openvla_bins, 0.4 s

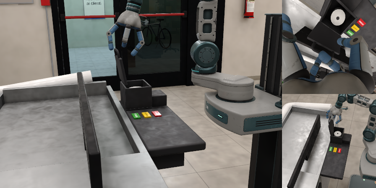R -77 -189 1230, -26 95 16, 4 18 -98, 85, tips 0 -125 136, 47 0 157, 0 -21 116, -47 0 158. Camera 463, -2 -96 -28

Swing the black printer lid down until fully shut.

137 139 134 129 127 127 135 128 128 128 128 128 128 128 128 128 128 128 128
